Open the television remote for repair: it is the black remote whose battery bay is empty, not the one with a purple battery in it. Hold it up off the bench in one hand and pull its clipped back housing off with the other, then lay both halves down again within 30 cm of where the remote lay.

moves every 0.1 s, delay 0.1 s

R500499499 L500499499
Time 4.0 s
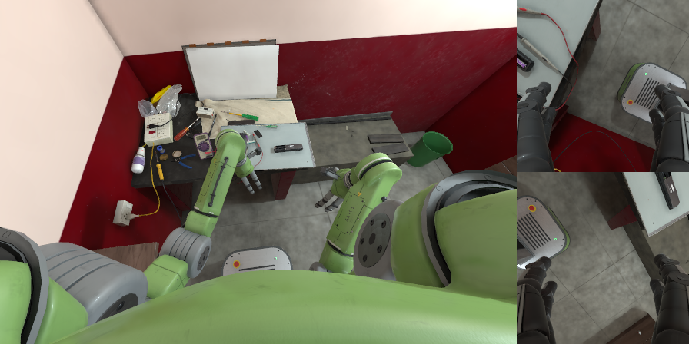C563 R566660316491597523541483589126t518426647i518574647m482574647r482426647e542634239 L489675338514599509550501414126t518574647i518426647m482426647r482574647e457625260

R500500499
R502501500500499498500
R506503501499498496500
R511506502499497493500
R515508503498495491500
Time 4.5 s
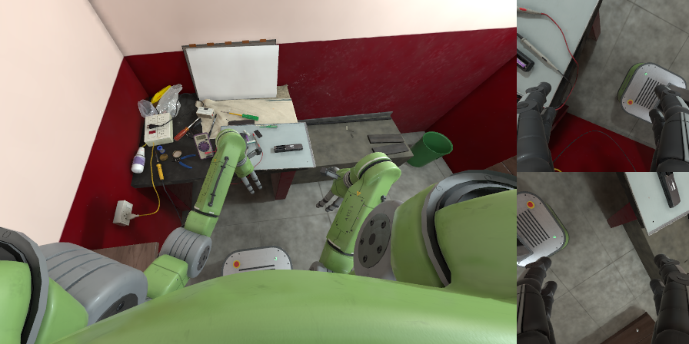C563 R568661316494597522539482590126t518426647i518574647m482574647r482426647e543634240 L490675338514599509550501414126t518574647i518426647m482426647r482574647e457625260

R519509505498494488500
R524509507497492485500
R527509509496490482500 L499500499
R530508512496489480500
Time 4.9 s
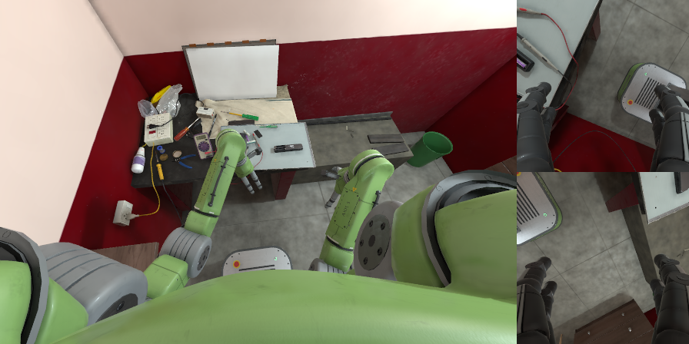C563 R578666319511598518525480595126t518426647i518574647m482574647r482426647e545636243 L490675338514599509550501414126t518574647i518426647m482426647r482574647e457625260

R533506515495487477500
R534503518493484474500e505501512
R534498523492482472500e505501513
R533493528492480470500e505502514
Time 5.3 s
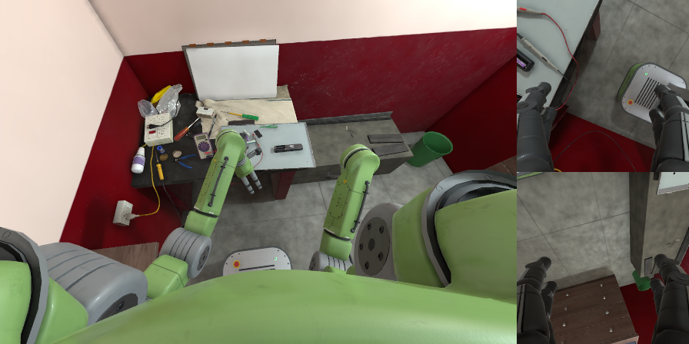C563 R594668326540590514498486599126t518426647i518574647m482574647r482426647e547637249 L489675338514599509550501414126t518574647i518426647m482426647r482574647e456625260

R530487535491477467500e504503514
R524480542490475465500e503502516 L500499499
R515474550488473464500e502501518
R505469557487471462500e501501519
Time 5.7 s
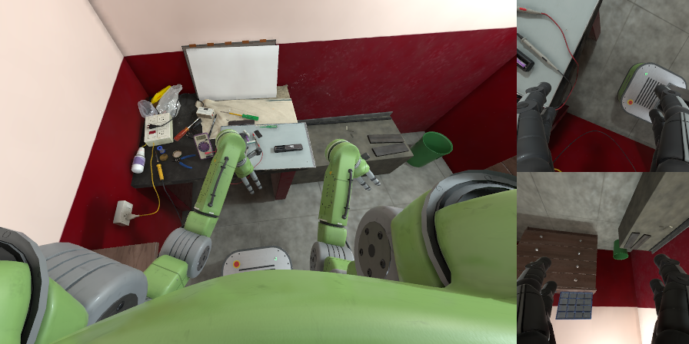C563 R607661343573565521463512592126t518426647i518574647m482574647r482426647e549638257 L489675338514599509550501414126t518574647i518426647m482426647r482574647e456625260

R494464563487469460500e499501519
R482461567486468459500e498500519
R470459568485467458500
R460459568485467456500
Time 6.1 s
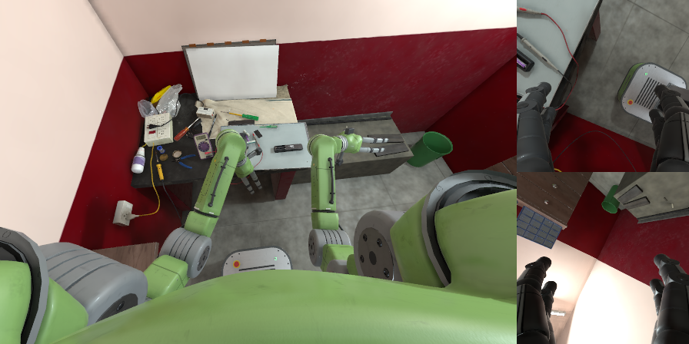C563 R604645371584526547447558562126t518426647i518574647m482574647r482426647e548637266 L489675338514599509550501414126t518574647i518426647m482426647r482574647e456625260

R452462566486469455500
R446466561486470455500
R443471556485471455500
R443477549486473454500
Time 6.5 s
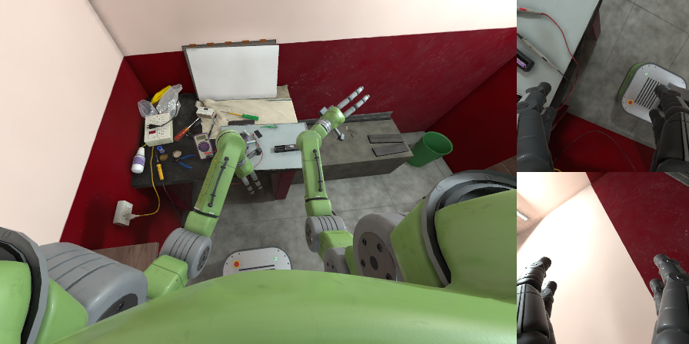C563 R583629400561492579480595525126t518426647i518574647m482574647r482426647e547636275 L490675338514599509550501414126t518574647i518426647m482426647r482574647e457625260

R443484543487474453500
R444493537487475453500
R446502531487476453500
R448512525487476453500
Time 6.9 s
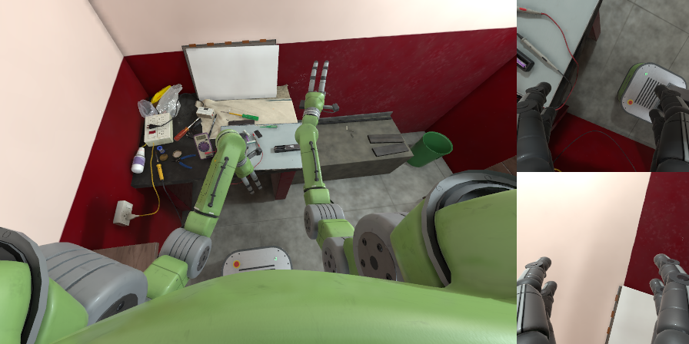C563 R557623420518483597542591508126t518426647i518574647m482574647r482426647e548634283 L490675338514599509550501414126t518574647i518426647m482426647r482574647e457625260

R451521519488476454500e504497519
R457528514488475456500e504493520
R465531508488475459500
R475533502488475463500
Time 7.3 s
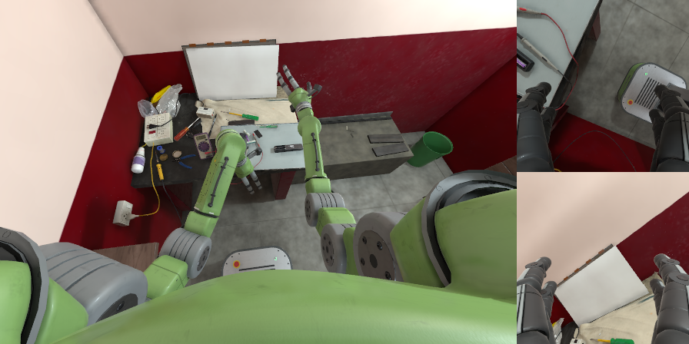C563 R536634428478503598586548518126t518426647i518574647m482574647r482426647e549631291 L490675338514599509550501414126t518574647i518426647m482426647r482574647e457625259

R482533497489475468500
R490529493489475474500
R496523490489476479500
R501515488490476483500
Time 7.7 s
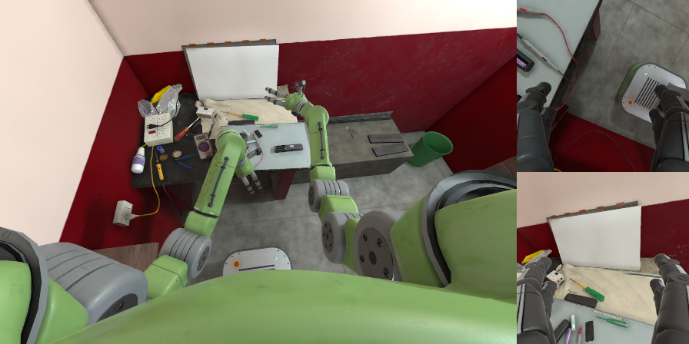C563 R529649427453533582588514545126t518426647i518574647m482574647r482426647e553626299 L490675338514599509550501414126t518574647i518426647m482426647r482574647e457625259

R505508485491477487500
R508502482492478490500
R511497481494478493500
R513493480495479494500
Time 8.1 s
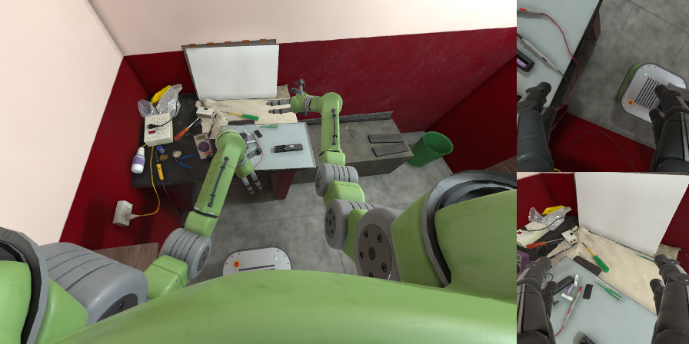C563 R530653419437551559570506571126t518426647i518574647m482574647r482426647e558618307 L490675337514599509550501414126t518574647i518426647m482426647r482574647e456625259

R514491479496480495500
R515489479497481496500
R517488480498482496500
R517488480499483496500
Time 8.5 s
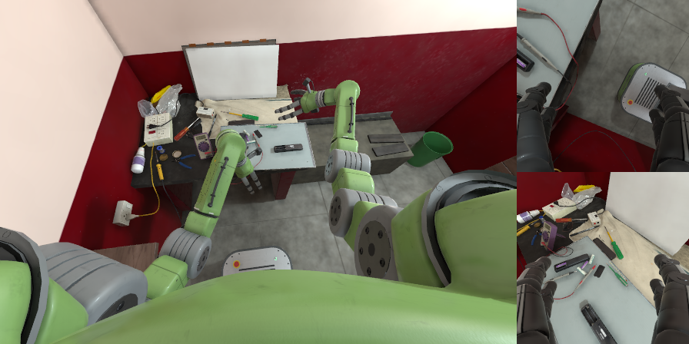C563 R536650410427558537548505588126t518426647i518574647m482574647r482426647e564611313 L489675337514599509550501414126t518574647i518426647m482426647r482574647e456625259

R517488481500484497500
R516489483500486497500
R515489484500487497500
R514490485501489498500
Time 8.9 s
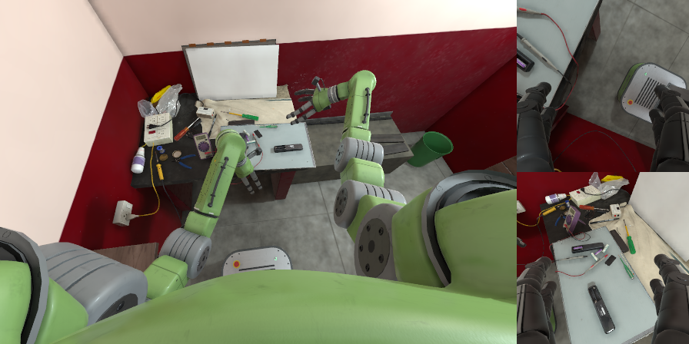C563 R544646403424562520528503596126t518426647i518574647m482574647r482426647e569604316 L489675337514599509550501414126t518574647i518426647m482426647r482574647e456625259

R513491487501491498500
R511493489501492498500
R508495491501493499500
R505496494500495499500
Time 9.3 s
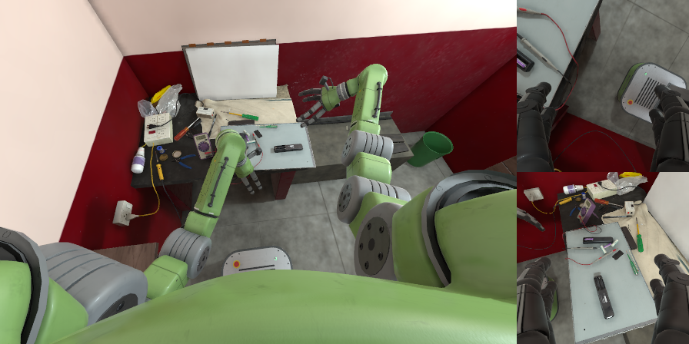C563 R549643398424564512515500599126t518426647i518574647m482574647r482426647e571601318 L489675337514599509550501414126t518574647i518426647m482426647r482574647e456625259

R503497496
R501497497500499500500
hold
hold
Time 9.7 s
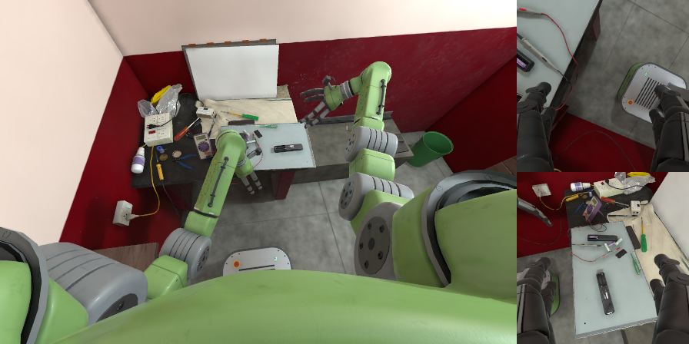C563 R551643396424564509512500599126t518426647i518574647m482574647r482426647e572599318 L489675337514599509550501414126t518574647i518426647m482426647r482574647e456625259

hold
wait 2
R498498497
hold
R498498498
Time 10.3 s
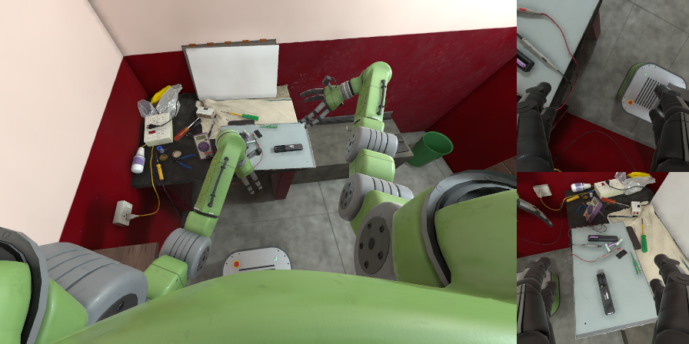C563 R550642396424564509512500599126t518426647i518574647m482574647r482426647e572600318 L489675337514599509550501414126t518574647i518426647m482426647r482574647e456625259

hold
hold
R499499498
R499502498 L499502499
R499507498e500505501 L499507499e500508501
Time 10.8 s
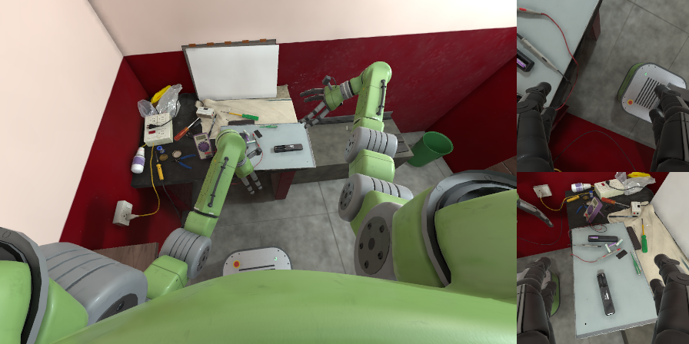C563 R550643396424564509512500599126t518426647i518574647m482574647r482426647e572600318 L489675337514599509550501414126t518574647i518426647m482426647r482574647e456625259

R499512498e500511501 L499513499e500514501
R499517498e500516501 L499518499e500517501
R499520499e500517501 L499521499e500518501
R499521499e500518501 L499521499e500519501
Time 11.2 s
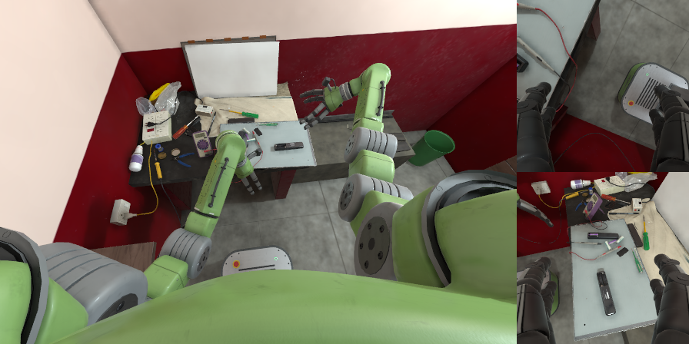C563 R550644396424564509512500599126t518426647i518574647m482574647r482426647e572600318 L489677337514599509550501414126t518574647i518426647m482426647r482574647e456626259

R499519498e500518501 L500519499e500520501
R499517498e500518501 L500518499e500519501
R499516498e500518501 L499517499e500518501
R499516499e500517501 L499517499e500518501
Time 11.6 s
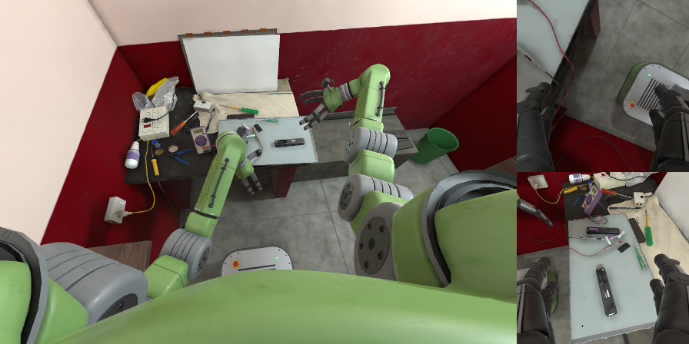C563 R550644396424564509512500599126t518426647i518574647m482574647r482426647e572600318 L489677337514599509550501414126t518574647i518426647m482426647r482574647e456626259

R499518499e500517501 L500518499e500519501
R499519498e500518501 L500519499e500519501
R499518498e500518501 L499518499e500519501
R499516499e500517501 L499517499e500518501
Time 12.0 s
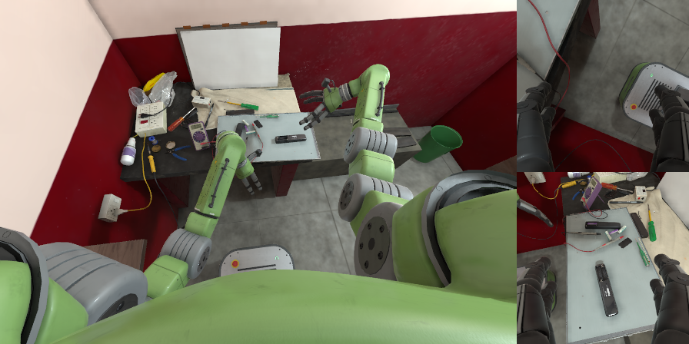C563 R550644396424564509512500599126t518426647i518574647m482574647r482426647e572600318 L489677337514599509550501414126t518574647i518426647m482426647r482574647e456626259

R499517499e500517501 L499517499e500518501
R499516499e500517501 L499517499e500518501
R499517498e500518501 L499517499e500518501
R499516498e500517501 L500517499e500518501
